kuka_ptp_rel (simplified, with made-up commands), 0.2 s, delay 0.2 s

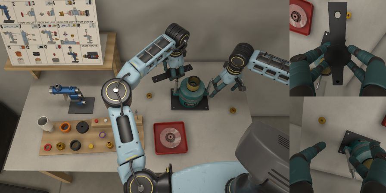R joints 100 29 -98 87 98 -86 -53, 515 -107 181, 1 0 -100, -34 94 0, 85, tips 18 -31 131, 19 70 129, -19 33 131, -19 -69 129. L joints 102 23 -95 69 -80 94 68, 561 124 232, -1 1 -100, 93 38 -1, 39, tips 19 27 130, 19 -28 131, -19 -28 131, -19 28 131. Torso joints 651. Base. Camera -10 200 1032, 49 5 -87, 2 -100 -4

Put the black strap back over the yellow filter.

R: PTP_REL {A1 -2.94, A2 0.39, A3 -2.29, A4 -0.43, A5 -3.00, A6 3.84, A7 -5.96}
R: GRIP(69.6)
R: SET_thumb({thumb_x 0.0, thumb_y 0.9, thumb_z 0.0})
R: SET_index({index_x 0.0, index_y -8.3, index_z 2.1})
R: SET_middle({middle_x 0.0, middle_y 0.5, middle_z 0.1})
R: SET_ring({ring_x 0.0, ring_y 6.0, ring_z 1.8})
L: PTP_REL {A1 -0.85, A2 -3.46, A3 0.10, A4 -2.26, A5 -0.32, A6 -0.63, A7 -3.12}
L: GRIP(24.0)
